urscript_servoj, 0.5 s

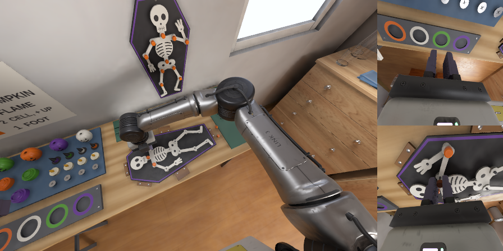R joints 89 4 -102 90 89 -79 82, 463 88 59, -1 -1 -100, 8 -100 0, 13. L joints 118 92 -110 120 93 -97 34, 358 481 179, 0 0 -100, 9 -100 0, 18. Torso joints 236. Camera 222 -21 588, 46 -16 -87, -32 -95 0
servoj([1.5482, 0.0624, -1.7753, 1.5731, 1.5524, -1.3708, 1.4324]) # right
rq_move(219) # right
servoj([2.0522, 1.6044, -1.9242, 2.1021, 1.6233, -1.6885, 0.5982]) # left
rq_move(207) # left
set_torso([0.236])

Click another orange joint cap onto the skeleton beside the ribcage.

servoj([1.5390, 0.0597, -1.7903, 1.5824, 1.5237, -1.3606, 1.4506]) # right
rq_move(255) # right
